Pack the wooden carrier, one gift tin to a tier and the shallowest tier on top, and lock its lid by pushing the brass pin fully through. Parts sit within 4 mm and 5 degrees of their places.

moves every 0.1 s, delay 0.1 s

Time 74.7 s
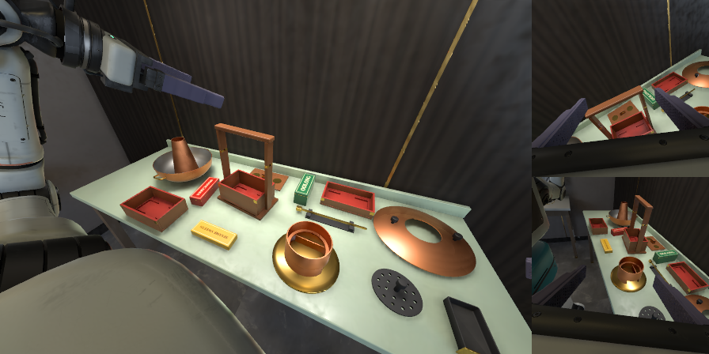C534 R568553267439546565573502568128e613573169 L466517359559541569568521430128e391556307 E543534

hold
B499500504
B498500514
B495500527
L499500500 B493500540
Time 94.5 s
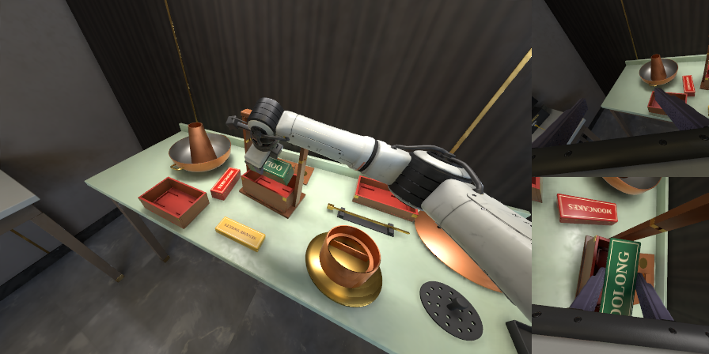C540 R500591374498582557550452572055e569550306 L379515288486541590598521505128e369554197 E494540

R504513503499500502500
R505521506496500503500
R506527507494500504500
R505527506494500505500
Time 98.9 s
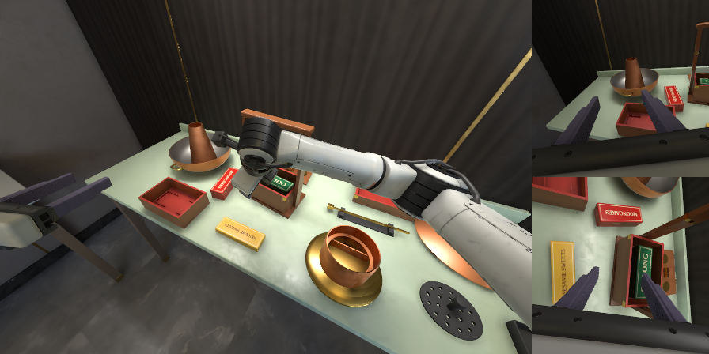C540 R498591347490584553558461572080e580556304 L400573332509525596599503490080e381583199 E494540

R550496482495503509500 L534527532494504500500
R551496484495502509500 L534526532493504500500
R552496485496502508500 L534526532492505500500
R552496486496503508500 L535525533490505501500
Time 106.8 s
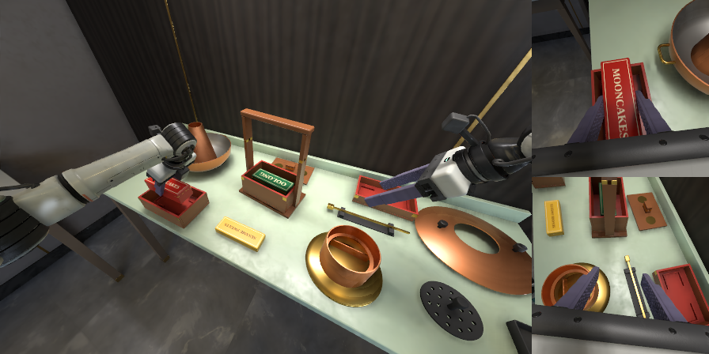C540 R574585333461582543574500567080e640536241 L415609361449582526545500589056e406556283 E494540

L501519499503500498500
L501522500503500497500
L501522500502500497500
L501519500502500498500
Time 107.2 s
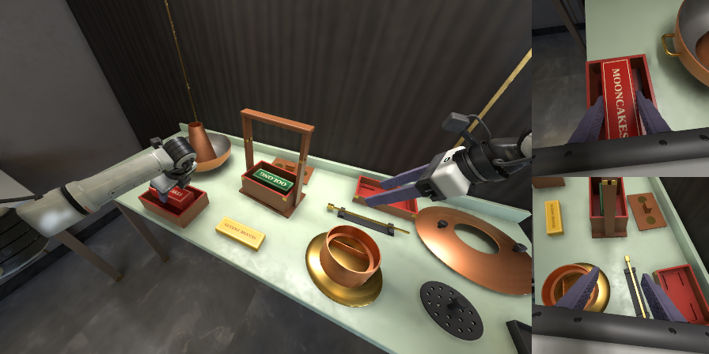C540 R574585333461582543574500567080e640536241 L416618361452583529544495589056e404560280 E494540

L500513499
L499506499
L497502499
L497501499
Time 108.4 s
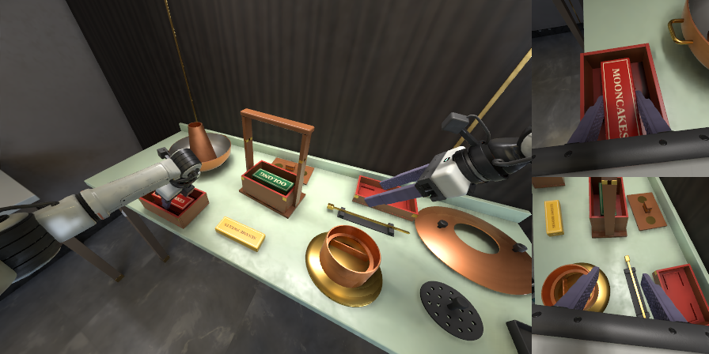C540 R574585333461582543574500567080e640536241 L415624360449582525544501590056e407563281 E494540

hold
hold
R494502500 L500500500500500500516
R486504499500498500500 L500499500
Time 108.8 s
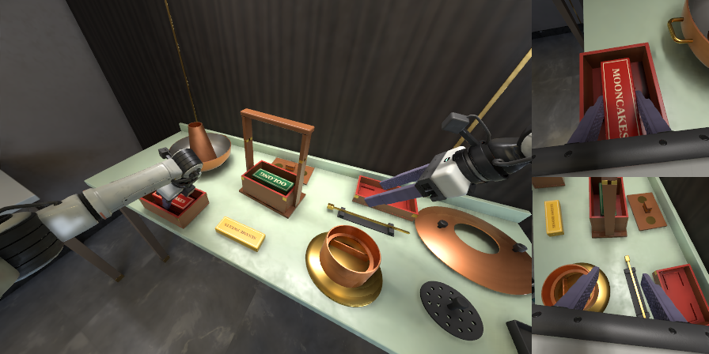C540 R573585333461582543574500567080e640537241 L415624361448582525544500590056e408563282 E494540

R474508499500497500500 L502494499
R463512498500496500500 L504487498
R456515498500495500500 L506477497
R453515498500494500500 L507468496500500500508e496479504
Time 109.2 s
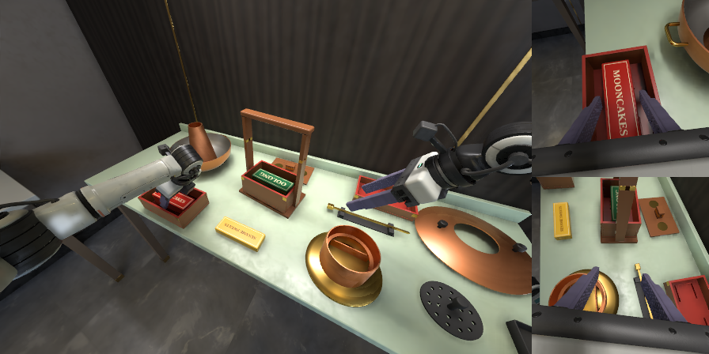C540 R558590332459582540569500572080e637546252 L417618360449582525545500590072e407560282 E494540

R452515498500494500500 L507467496e496477504
R451515498500494500500e480526536 L505472496500502500500
R451515498500494500500e477524535 L502479496501506499500
R451515498500494500500e475524533 L498482495502510498500
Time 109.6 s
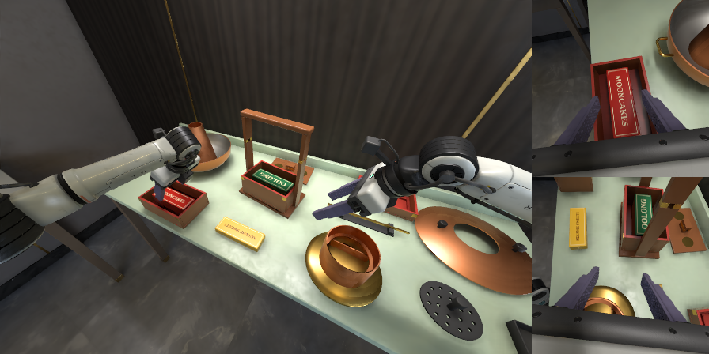C540 R536597331455582536562500578080e628558268 L419605358450582529549499587080e403553282 E494540

R451516498500494500500 L495484490503513497500
R452516498500494500500 L492484483503515496500
R452515497500494501500 L489485475502516497500
R452515497500494501500 L487485469502517499500
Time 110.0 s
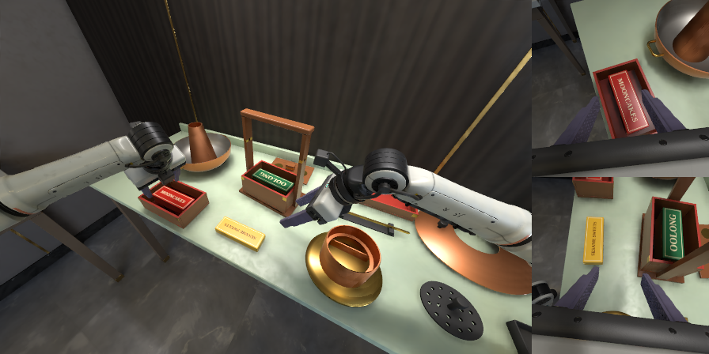C540 R514604330452582531555500584080e614568281 L416598351462582543567493574080e388551270 E494540

R452515498500494500500 L487484463501516500500
R452515498501495500500 L487483459500516501500
R455514498501495500500 L489483457499515502500
R460512498500495500500 L490484457498514502500
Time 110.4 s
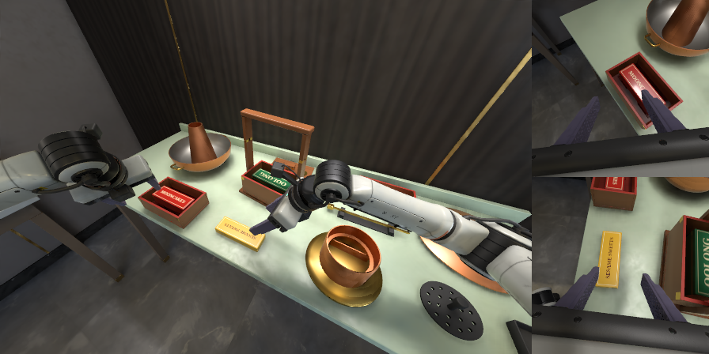C540 R493611328450582527547500588080e597575290 L410590333472581552583493555080e373547249 E494540

R471509499500497501500 L489486459497512503500
R483506499500498501500 L490489463496510504500
R493502499 L493493472496507503500
R498500500 L495497484498504502500
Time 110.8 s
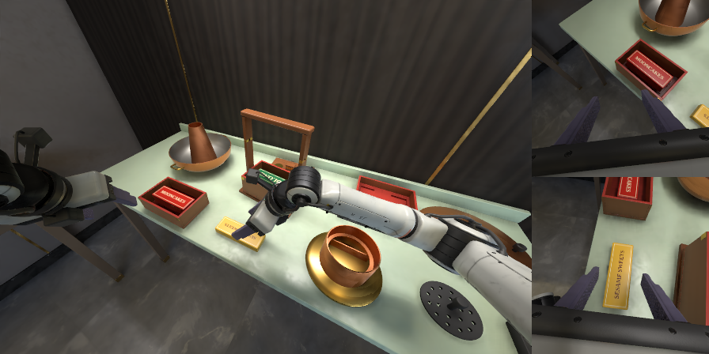C540 R484613328448582525544500590080e589577292 L407585317477582553591499541080e367542232 E494540

L497499493499502501500
L499500498
hold
hold
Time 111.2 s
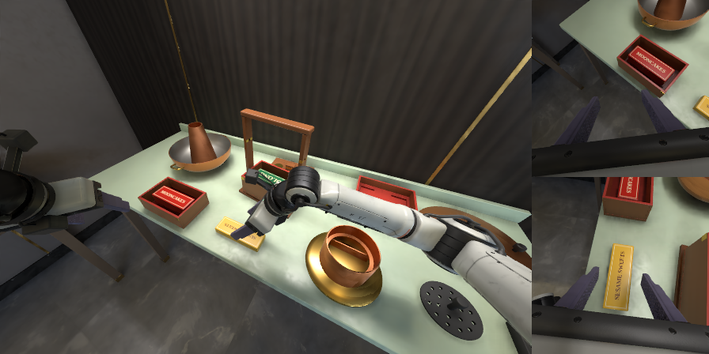C540 R484613328448582525544500590080e589577292 L406585315477582553592500540080e367542230 E494540

R499505501
R497511502
R494520503
R492526504
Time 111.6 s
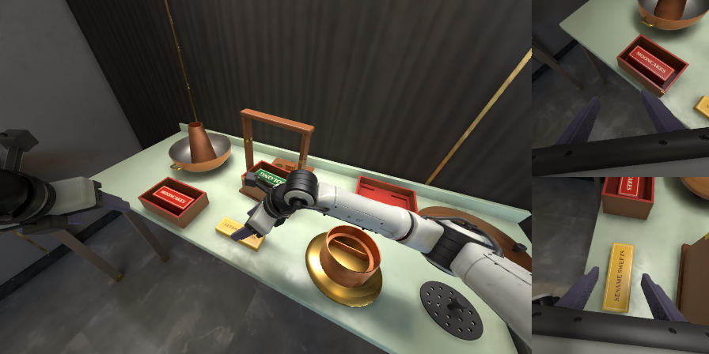C540 R483618329448582525544500590080e588579291 L406585315477582553592500540080e367542230 E494540

R493525504
R494519503
R495514502
R497510501
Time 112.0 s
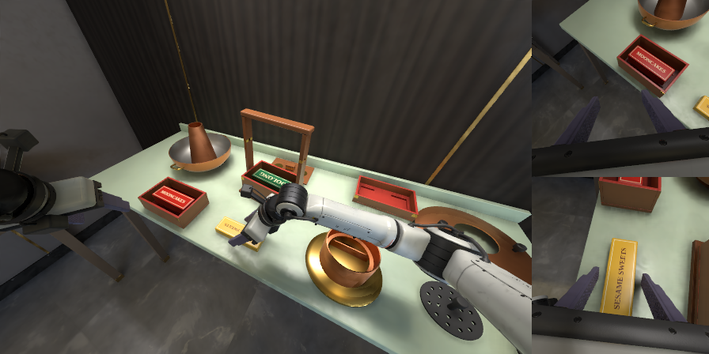C540 R480628330448582525544500590080e585583290 L406585315477582553592500540080e367542230 E494540

R499505501
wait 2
R500500500500500500460
R500500500500500500460
R500500500500500500460
hold
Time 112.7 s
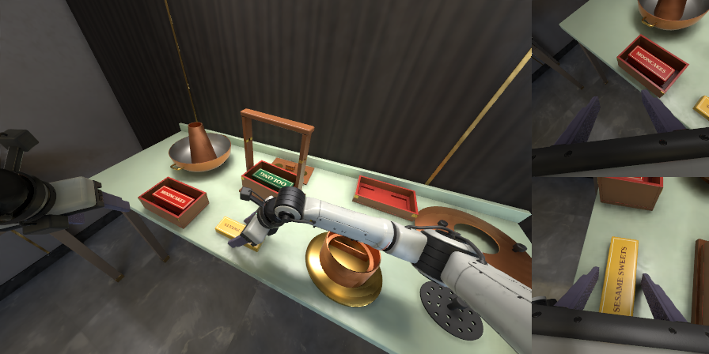C540 R479629330448582525544500590080e585583290 L406585315477582553592500540080e367542230 E494540

hold
R500500500500500500460
R500500500500500500490
R500500500500500500490
R500499500500500500490
R500494500
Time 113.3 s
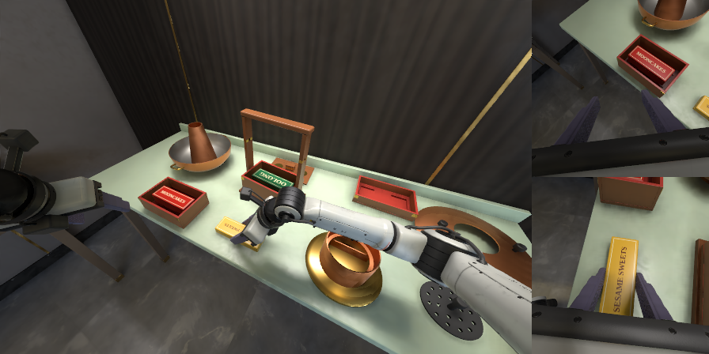C540 R479629330448582525544500590055e585583290 L406585315477582553592500540080e367542230 E494540

R500488500
R499478500
R500472500
R500476500
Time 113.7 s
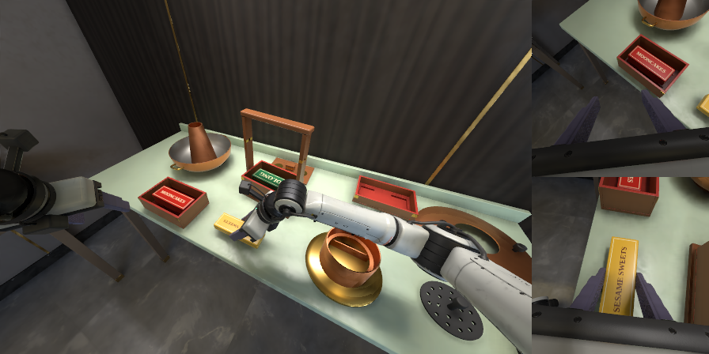C540 R479620330448582525544500590055e585580292 L406585315477582553592500540080e367542230 E494540

R500485500
R499492500
hold
R500499500
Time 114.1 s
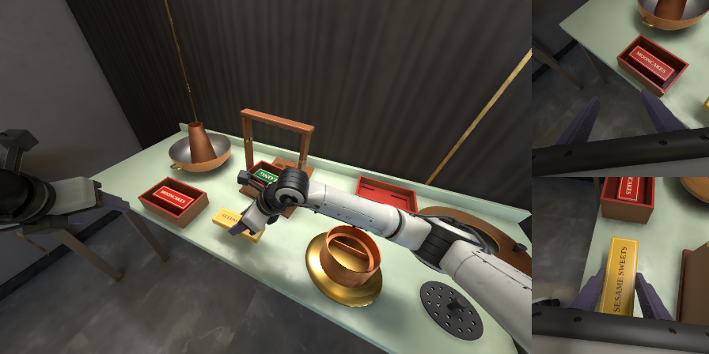C540 R479616330448582525544500590055e584578293 L406585315477582553592500540080e367542230 E494540

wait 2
B509500500
B525500500
B540500500
B547500500
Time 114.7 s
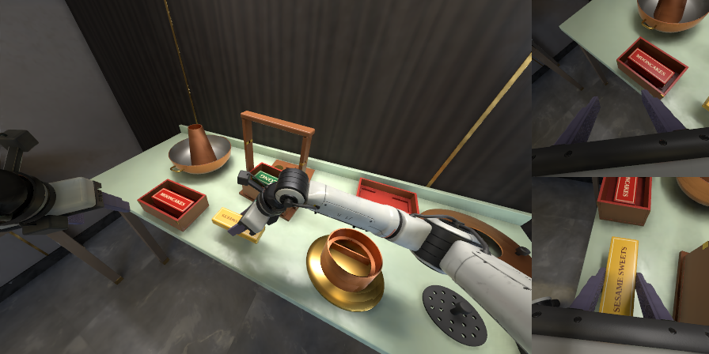C540 R479616331448582525544500590055e584578296 L406584315477582553592500540080e366542233 E494540

B545500500
B534500500
R500499499501500500500 B518500500
R500498498
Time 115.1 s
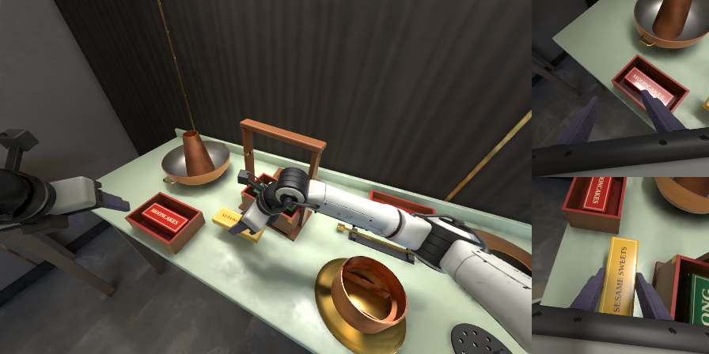C540 R479617330448582525544501590055e585578293 L406585315477582552592500540080e367542230 E494540

hold
hold
hold
hold
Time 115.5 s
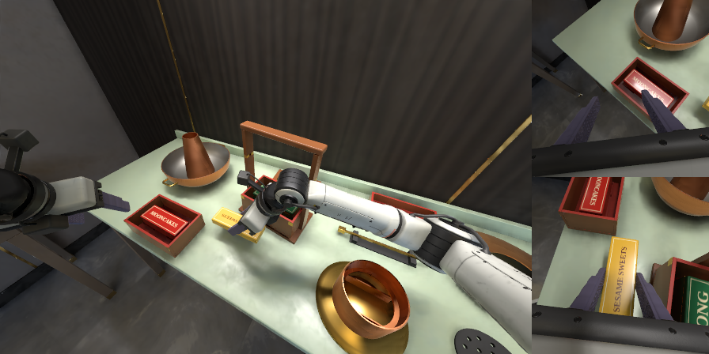C540 R479616330448582525544500590055e585578293 L406585315477582553592500540080e367542230 E494540

hold
R505495498
R511490496
R521483492
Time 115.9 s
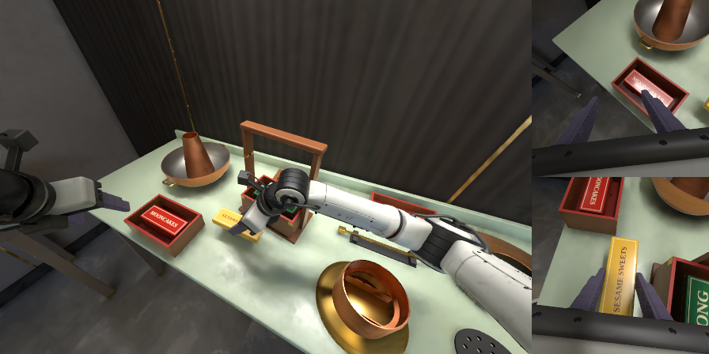C540 R481615330448582526544500590055e587578293 L406585315477582553592500540080e367542230 E494540

R531477487
R539476485
R543479483
R545482482499501500500
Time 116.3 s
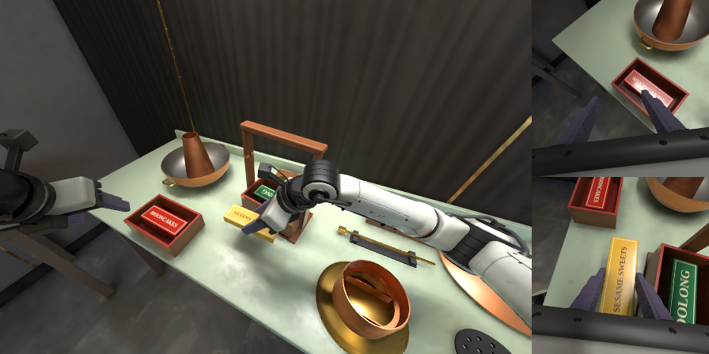C540 R498604323448581526544500590055e602573288 L406585315477582553592500540080e367542230 E494540

R547486482
R549488484
R550490486
R550491489
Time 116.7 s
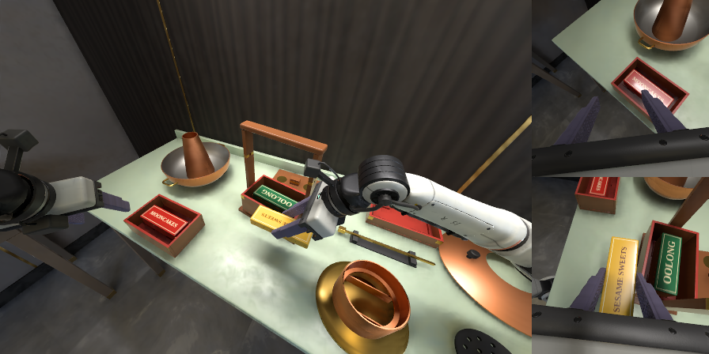C540 R516599317448581526545500589055e622564274 L406585315477582553592500540080e367542230 E494540

R551491492
R552492495500501500500
R552493497
R552493501
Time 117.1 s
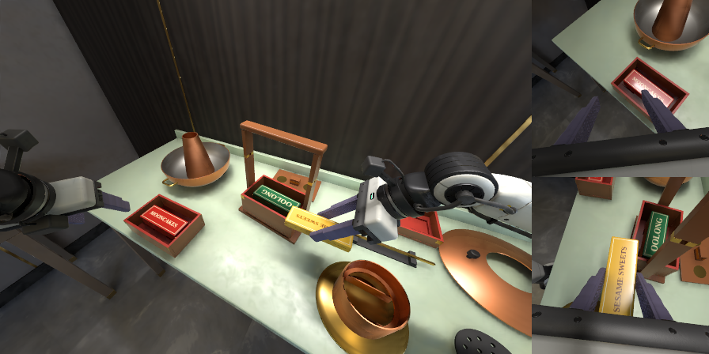C540 R539596314448581526546500589055e637548252 L406585315477582553592500540080e367542230 E494540

R552495505
R551498510
R550501514
R548505518500501499500
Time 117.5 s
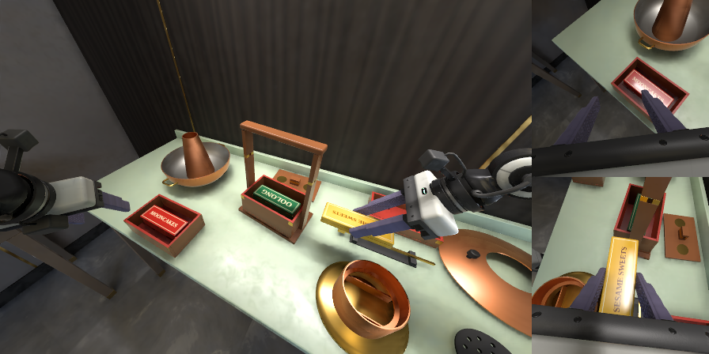C540 R562594318448581526546501589055e640533238 L406585315477582553592500540080e367542230 E494540

R547509521
R544513524500501500500
R542516525
R542518526
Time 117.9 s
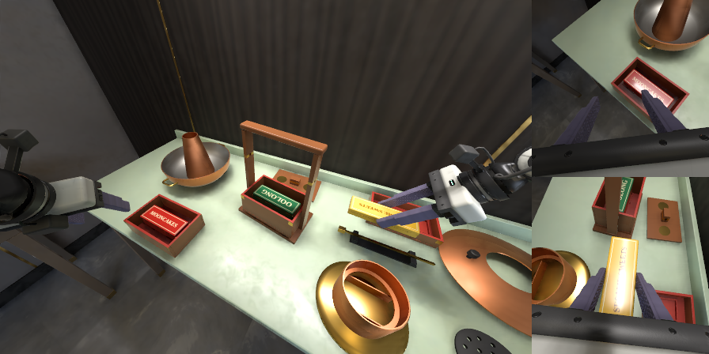C540 R585599329448581526547501588055e640535239 L406585315477582553592500540080e367542230 E494540

R542518526
R542519524501501499500
R542519522
R540518519
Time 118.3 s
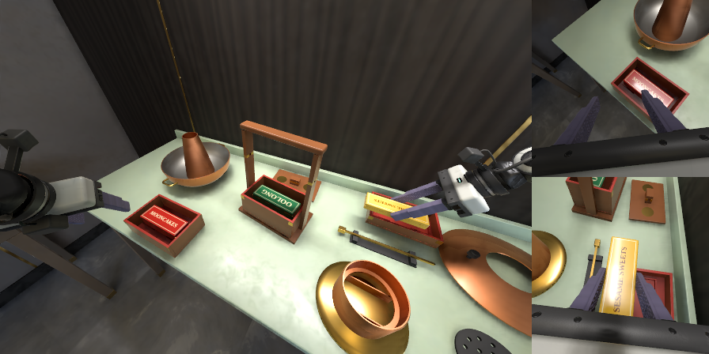C540 R601607339448581527547501588055e638544247 L406585315477582553592500540080e367542230 E494540

R537516516
R528512511
R517507507e497504510
R508502504
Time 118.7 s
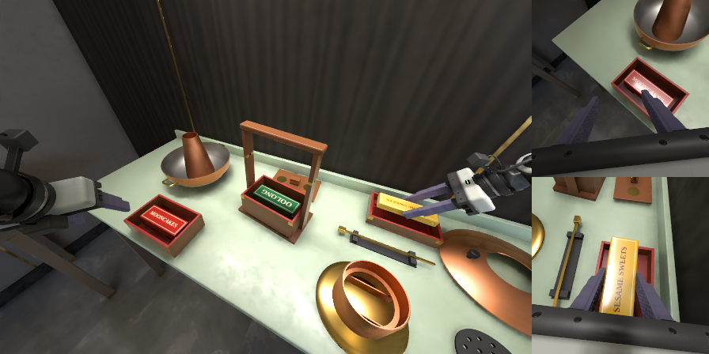C540 R616614345448581527547500588055e636550253 L406584315477582553592500540080e366542230 E494540

hold
hold
hold
hold
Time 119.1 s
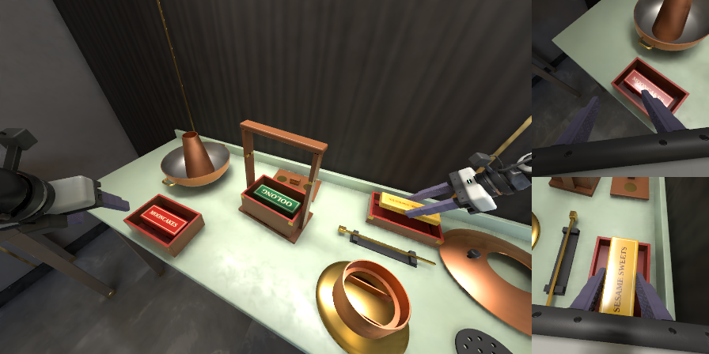C540 R616613345449581528547500588055e636550254 L406584315477582553592500540080e367542230 E494540

hold
hold
R499499500
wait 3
R501505500501500499500
R501512500502500498500
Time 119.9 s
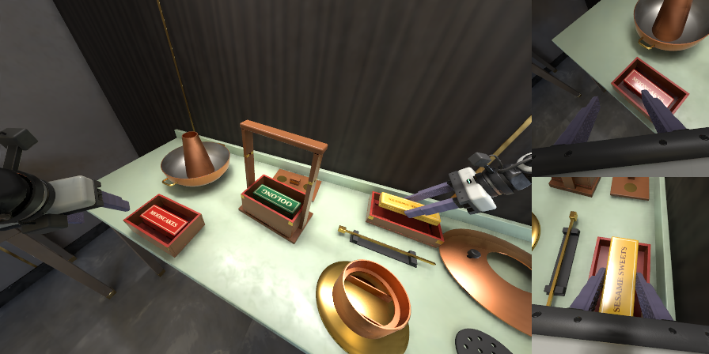C540 R616613346449581528547500588055e636550253 L406584315477582553592500540080e367542230 E494540

R501518500503500497500
R502520500503500496500
R501515500502500497500
R499508499
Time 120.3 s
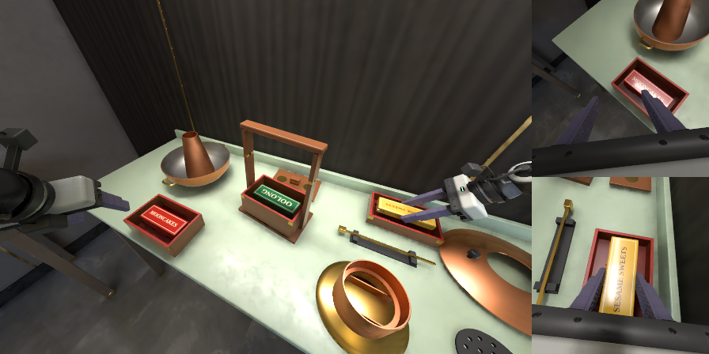C540 R617622345453583531547494588055e636550252 L406584315477582553592500540080e367542230 E494540

R497504499
R497502499
R498501499499500501500
R499501500498500502500
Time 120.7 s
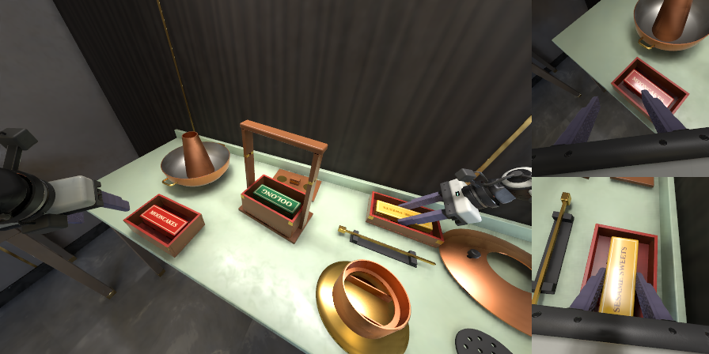C540 R616623345453583531547494588055e636551252 L406584315477582553592500540080e367542230 E494540

R500502500498500503500
R500503500498500503500
R501503500498500502500
R501502501
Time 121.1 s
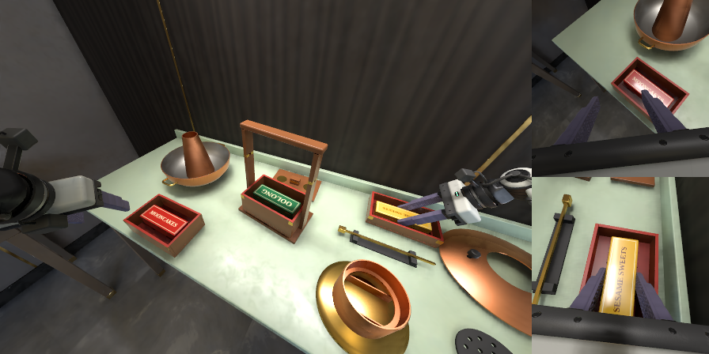C540 R616625345450582528547499588055e635553255 L406584315477582553592500540080e367542230 E494540

R501501501499500501500
hold
hold
hold
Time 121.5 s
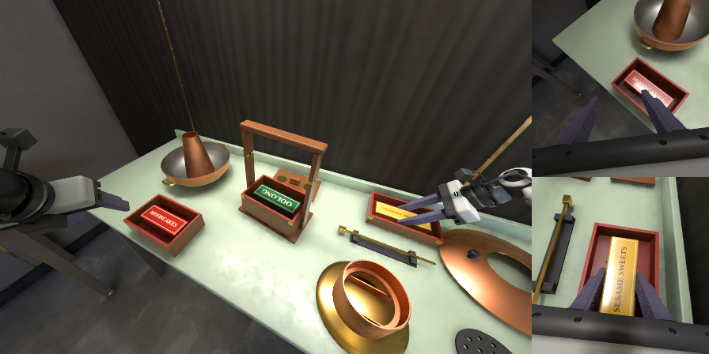C540 R616625345449582527547501588055e635554256 L406584315477582553592500540080e367542230 E494540

hold
R500500500500500500517
hold
hold
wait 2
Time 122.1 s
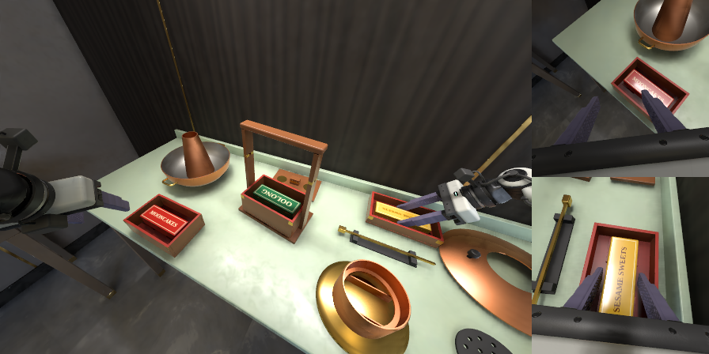C540 R616625346449582527547500588072e635554256 L406584315477582553592500540080e367542230 E494540

hold
R501497499
R503491498
R506482497
R509473495
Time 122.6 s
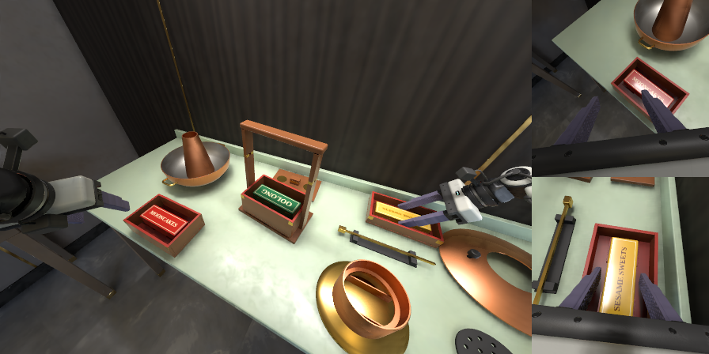C540 R617622345449582527547500588072e635552254 L406584315477582553592500540080e367542230 E494540

R506471496500500500478
R498477500
R486486508
R472491517500499499500
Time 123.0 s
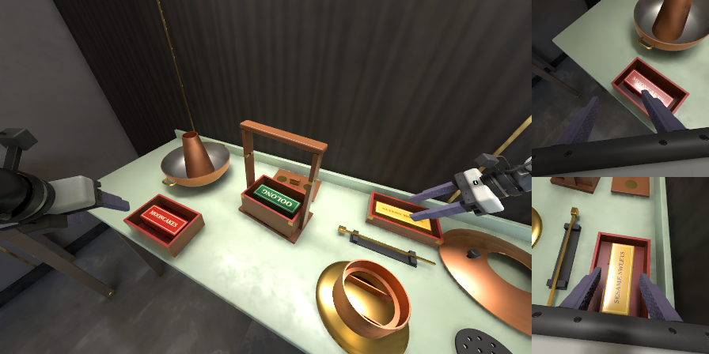C540 R616611345449582527547500588053e636549254 L406584315477582553592500540080e367542230 E494540

R462495522
R456497524501500499500
R454499525
R454500526500499500500
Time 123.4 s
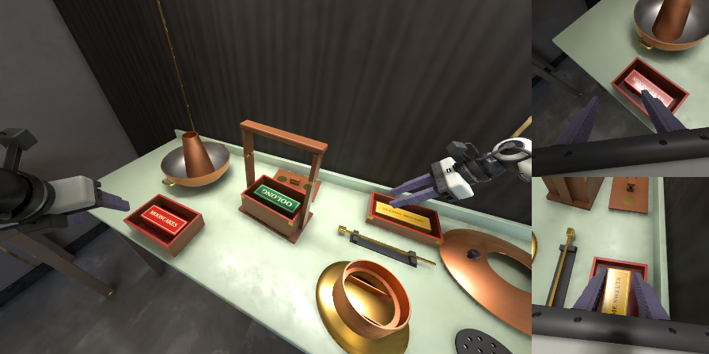C540 R600609354450583527547499588050e632554262 L406584315477582553592500540080e367542230 E494540

R455500526
R455500525
R454500525501499500500
R454500526
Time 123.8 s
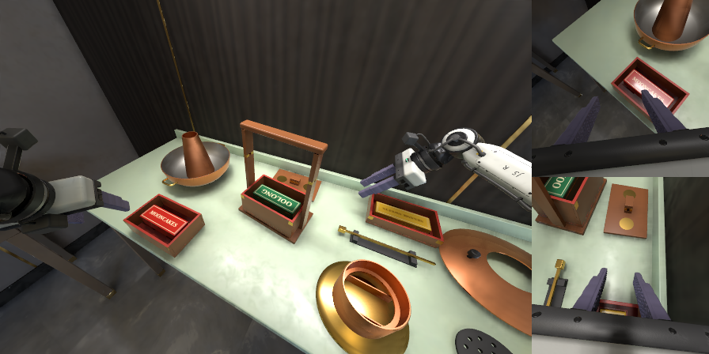C540 R580609365450583526545499589050e623559275 L406584315477582553592500540080e367542230 E494540

R454500526
R454500525
R455500525500500500500
R455501525
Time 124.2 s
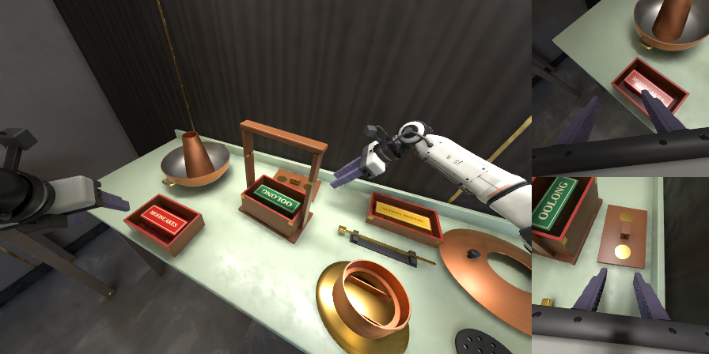C540 R559610376450582526545499589050e610560288 L406584315477582553592500540080e367542230 E494540

R455500525
R458500523500500501500
R466499518
R477500512
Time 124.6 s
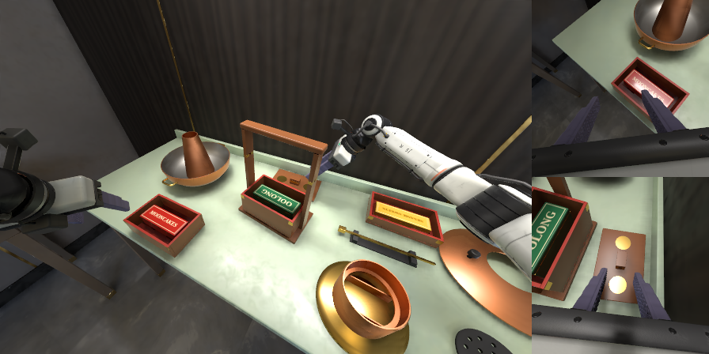C540 R538610387449582524544501590050e593559298 L406584315477582553592500540080e367542230 E494540

R488500507501500500500
hold
hold
hold
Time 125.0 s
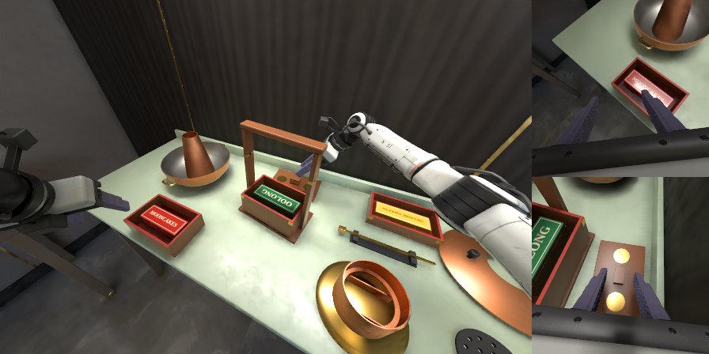C540 R535609389449582525544500590050e590559300 L406584315477582553592500540080e367542230 E494540

hold
R499505501
R497511501
R494520502
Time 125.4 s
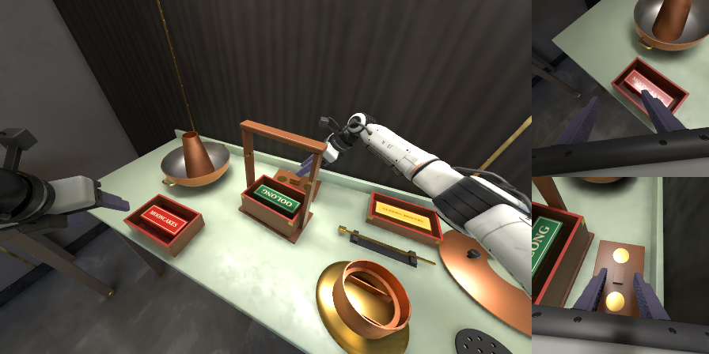C540 R535611389448582525544500590050e589559300 L406584315477582553592500540080e367542230 E494540

R492526504
R492525504
R493520503
R495514502
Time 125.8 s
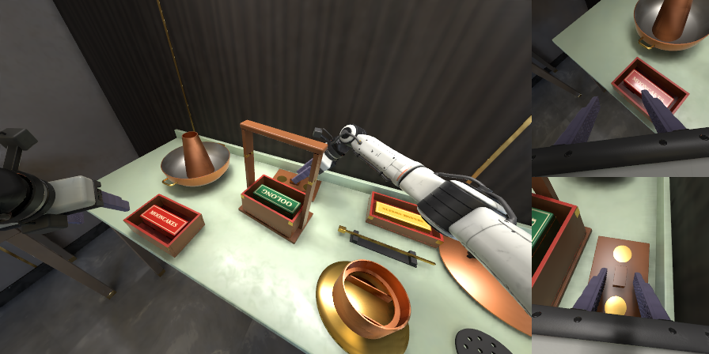C540 R531622391448582525544500590050e583563301 L406584315477582553592500540080e367542230 E494540

R497510501
R499505501
hold
hold
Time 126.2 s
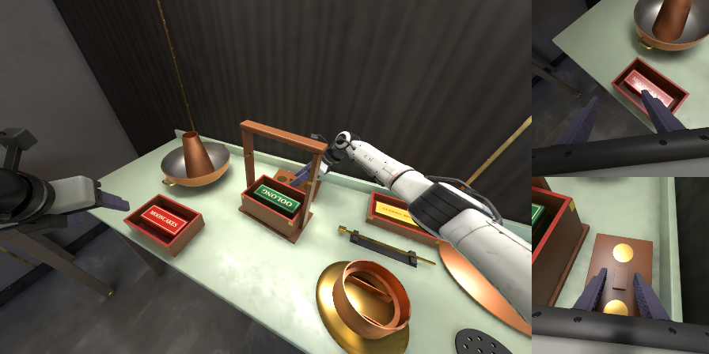C540 R530625391448582525544500590050e582563301 L406584315477582553592500540080e367542230 E494540

R500500500500500500460
R501500500500500500460
R500500500500500500460
R500500500500500500460
R500500500500500500473
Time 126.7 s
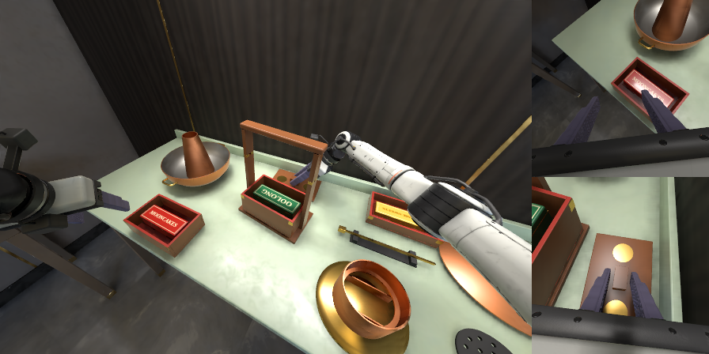C540 R530625391448582525544500590024e582563301 L406584315477582553592500540080e367542230 E494540

hold
R500499500
R500494500
R500488500
R500478501
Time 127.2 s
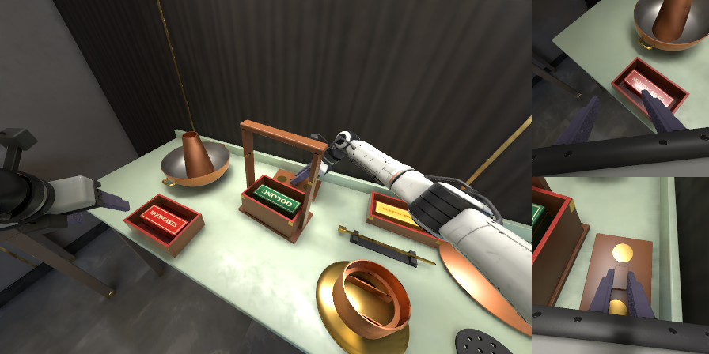C540 R530623391449582525544500590024e583563301 L406584315477582553592500540080e367542230 E494540

R500472500
R500475500
R500484500
R500492500
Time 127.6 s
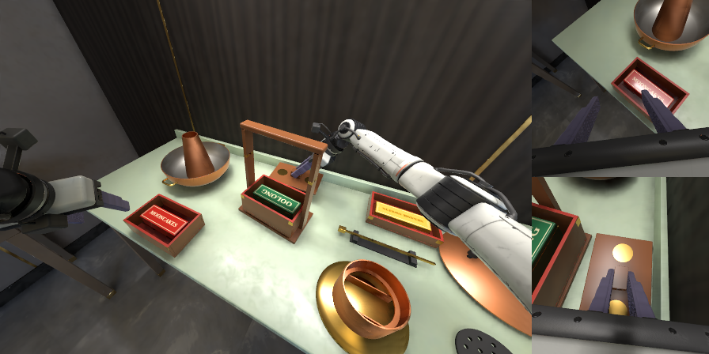C540 R530614391449582525544500590024e585559302 L406584315477582553592500540080e367542230 E494540

R500497500
hold
hold
R500492500
R501484499
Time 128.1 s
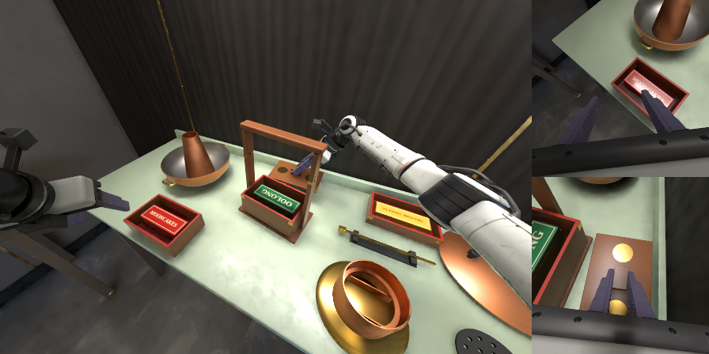C540 R530612391449582525544500590024e585558302 L406584315477582553592500540080e367542230 E494540

R502470499500501500500
R503459498
R502451497500501500500
R502448497500502500500
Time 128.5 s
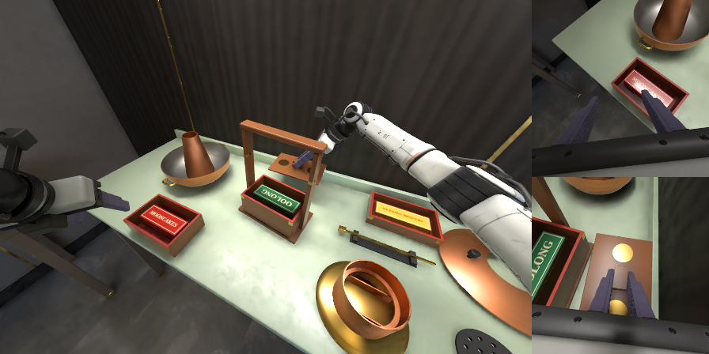C540 R531598390449582526545500589024e588551302 L406584315477582553592500540080e367542230 E494540

R502447496
R501447495500501501500
R500447494500502501500
R499448492
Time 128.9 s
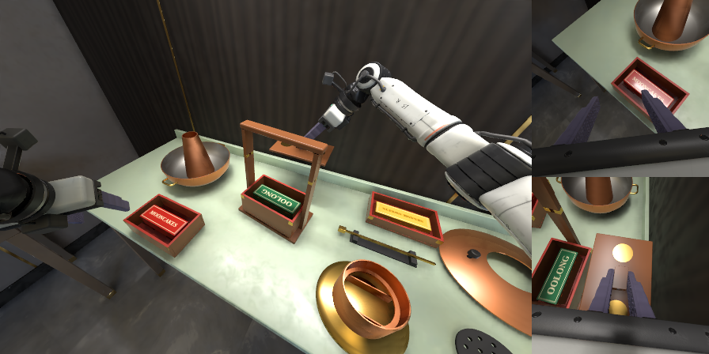C540 R532571388449582527548500588024e589541303 L406584315477582553592500540080e367542230 E494540

R497449489500501500500
R495449486500501500500
R491451482500502500500
R487454478
